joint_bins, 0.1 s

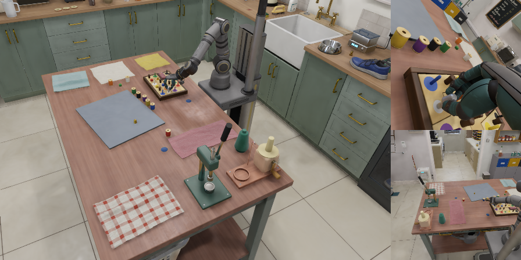R joints 20 2 39 129 -64 53 114, 438 -6 64, 11 -15 -98, 59 -78 19, 10, tips 13 28 104, 20 49 105, 5 51 105. Torso joints 522. Base. Camera 1108 1440 1084, -39 -65 -65, -87 49 4

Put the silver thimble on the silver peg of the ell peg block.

128 129 128 129 127 128 129 0 128 128 128 128 128 128 128 128 128 128 128 128 128
